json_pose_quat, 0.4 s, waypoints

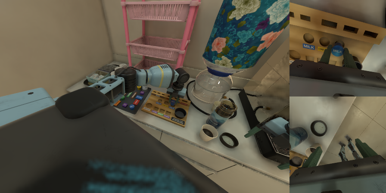R 450 -216 161, 0 0 -100, -56 -83 0, 100. L 572 189 53, -1 0 -100, 21 -98 -1, 35. Base. Head 39 43. Camera 74 51 548, 57 45 -68, 62 -78 0
{"right": {"position": [0.450, -0.216, 0.161], "rotation": [0.000, -0.956, 0.293, 0.001], "gripper": 0.100}, "left": {"position": [0.572, 0.189, 0.053], "rotation": [0.003, -0.994, -0.106, 0.004], "gripper": 0.035}, "base": [0.000, 0.000, 0.000], "head": [0.672, 0.753]}

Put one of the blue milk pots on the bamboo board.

{"right": {"rotation": [0.001, -0.956, 0.294, 0.000]}, "left": {"position": [0.574, 0.186, 0.052], "rotation": [0.002, -0.994, -0.106, 0.002], "gripper": 0.033}}
